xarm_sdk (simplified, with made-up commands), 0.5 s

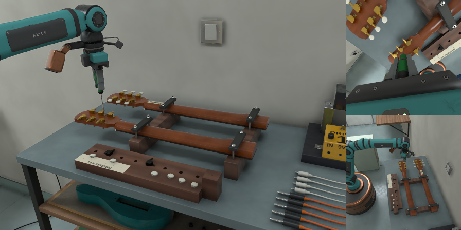R 772 -194 197, 0 0 -100, -57 -82 0, 20. Base. Camera -72 -845 555, 83 37 -42, 39 -92 -4
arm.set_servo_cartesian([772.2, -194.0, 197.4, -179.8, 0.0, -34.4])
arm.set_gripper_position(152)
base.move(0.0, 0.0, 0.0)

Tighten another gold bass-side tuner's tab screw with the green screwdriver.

arm.set_servo_cartesian([771.1, -196.5, 191.2, -179.8, 0.0, -34.5])
arm.set_gripper_position(3)
base.move(-0.2, 0.0, 0.0)
